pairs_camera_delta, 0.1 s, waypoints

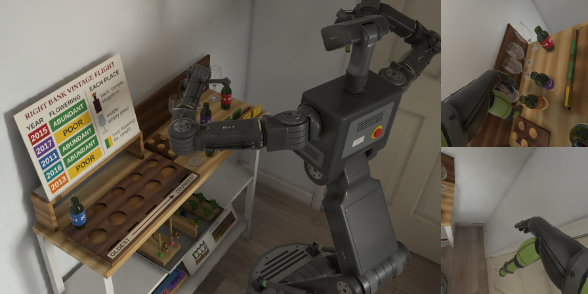R 463 -406 1941, -4 76 65, -35 -62 71, 96, tips 15 -12 123, 21 106 124, 4 106 125, -13 107 122, -28 104 102. L -110 -163 1885, -21 75 63, 13 66 -74, 37, tips 14 -21 124, 24 -73 125, 6 -73 125, -10 -40 66, -22 -39 59. Base. Camera 1256, 4 -76 -65

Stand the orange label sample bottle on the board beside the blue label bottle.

R: position x=+0 y=+0 z=+0 rotation rx=+0.1 ry=-0.7 rz=+0.0 | L: position x=-2 y=+14 z=+12 rotation rx=+0.0 ry=-0.5 rz=-0.6 grip=+1 thumb thumb_x=+0 thumb_y=+0 thumb_z=+0 index index_x=+0 index_y=+0 index_z=+0 ring ring_x=+0 ring_y=+0 ring_z=+0 little little_x=+0 little_y=+0 little_z=+0 | base forward=+0 left=+0 turn_left=+0.0
